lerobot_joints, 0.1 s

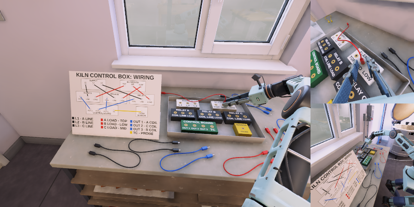R joints 37 62 7 50 43 77 -108, 686 -201 65, 37 64 -67, 86 -50 0, 28. Torso joints 241. Base. Camera 5 142 588, 77 6 -63, 8 -100 0
{"j1.pos": 37.4, "j2.pos": 62.2, "j3.pos": 6.6, "j4.pos": 50.3, "j5.pos": 43.4, "j6.pos": 76.7, "j7.pos": -107.9, "grip.pos": 20, "t1.pos": 241.2, "forward.pos": 0.0, "left.pos": 0.0, "turn_left.pos": 0.0}

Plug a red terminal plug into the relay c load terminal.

{"j1.pos": 37.4, "j2.pos": 62.4, "j3.pos": 6.6, "j4.pos": 50.2, "j5.pos": 43.3, "j6.pos": 76.7, "j7.pos": -107.8, "grip.pos": 20, "t1.pos": 241.2, "forward.pos": -0.1, "left.pos": -0.2, "turn_left.pos": 0.0}
